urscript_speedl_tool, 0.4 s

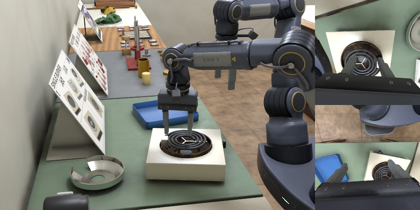R 211 419 1204, 0 100 0, 21 0 -98, 110. L 52 516 1037, 1 100 0, -98 1 19, 58. Base. Camera 653, -1 39 92, 100 2 0

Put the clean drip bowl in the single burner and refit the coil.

speedl(in_tool([0.000, 0.000, 0.000, 0.00, 0.00, 0.00]), a=5) # right
rq_move(0) # right
speedl(in_tool([-0.081, 0.062, 0.010, 0.01, -0.01, -0.21]), a=5) # left
rq_move(120) # left
set_base([0.000, 0.000, 0.000])
